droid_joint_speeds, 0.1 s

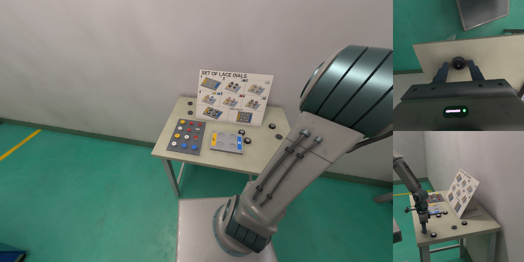R joints 30 11 -24 130 7 39 -46, 279 -284 18, 0 -1 -100, 23 97 -1, 50. Torso joints 422. Base. Camera 2 147 582, 67 -3 -74, -4 -100 0

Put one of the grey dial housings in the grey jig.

[0.01, 0.03, 0.01, -0.02, 0.02, -0.01, -0.02, 0.55, 0.000, 0.000, 0.000, 0.00]
